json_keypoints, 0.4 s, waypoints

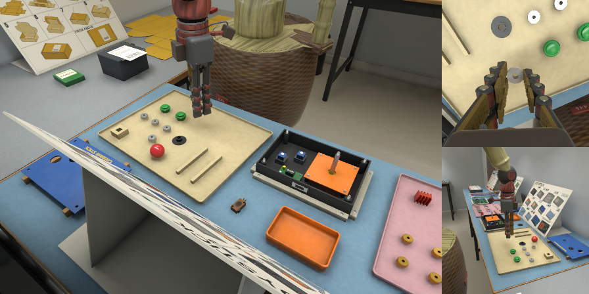R 404 133 76, 1 0 -100, -27 -96 0, 23. Camera 764 599 457, -51 -55 -66, -72 69 -1
{"arm": {"points": [402.9, 133.2, 196.4, 409.8, 154.1, 76.5, 398.1, 112.7, 76.3]}}

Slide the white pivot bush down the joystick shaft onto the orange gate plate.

{"arm": {"points": [385.0, 213.7, 254.3, 385.6, 232.2, 134.4, 385.3, 196.4, 134.2]}}
